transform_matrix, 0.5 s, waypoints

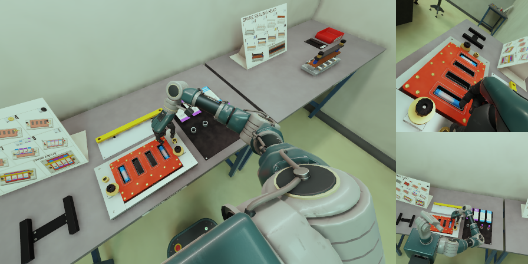R 493 -98 952, -13 -1 -99, -10 100 0, 18, tips 15 23 124, 15 70 125, 6 43 74, -10 40 66, -21 39 59. Base. Head -30 56. Camera 116 -38 1540, 48 -28 -83, -50 -87 0
matrix: -0.987 -0.096 -0.132 0.493 -0.096 0.995 -0.012 -0.098 0.133 0.001 -0.991 0.952; gripper: 0.018; thumb: 0.015 0.023 0.124; index: 0.015 0.070 0.125; middle: 0.006 0.043 0.074; ring: -0.010 0.040 0.066; little: -0.021 0.039 0.059
base: 0.000 0.000 0.000
head: -0.521 0.979

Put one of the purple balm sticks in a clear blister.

matrix: -0.892 -0.095 0.442 0.506 -0.085 0.995 0.043 -0.271 -0.444 0.001 -0.896 0.971; ring: -0.010 0.040 0.065; little: -0.021 0.039 0.060
head: -0.518 0.977
